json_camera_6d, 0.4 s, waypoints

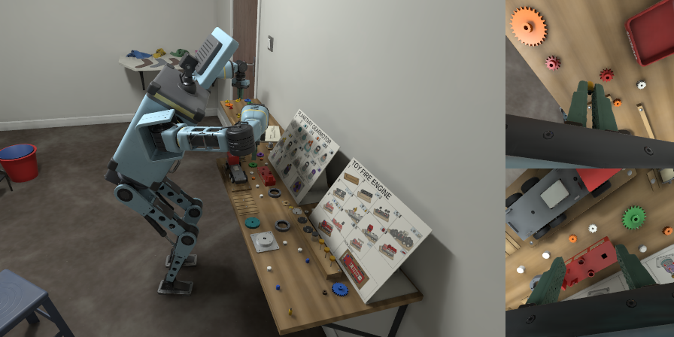R 8 -68 1581, -4 86 51, 8 -51 86, 66. L -84 -485 2314, -3 86 52, 91 24 -34, 8. Base. Camera 871, 4 -86 -51
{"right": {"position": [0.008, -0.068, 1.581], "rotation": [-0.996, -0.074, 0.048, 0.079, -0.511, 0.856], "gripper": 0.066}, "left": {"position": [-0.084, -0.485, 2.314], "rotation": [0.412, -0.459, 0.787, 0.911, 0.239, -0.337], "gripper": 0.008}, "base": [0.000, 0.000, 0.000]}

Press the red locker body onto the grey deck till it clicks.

{"right": {"position": [0.037, -0.056, 1.575], "rotation": [-0.806, -0.332, 0.489, 0.590, -0.398, 0.702], "gripper": 0.066}, "left": {"position": [-0.085, -0.485, 2.314], "rotation": [0.421, -0.453, 0.785, 0.906, 0.244, -0.345], "gripper": 0.000}, "base": [0.000, 0.000, 0.000]}
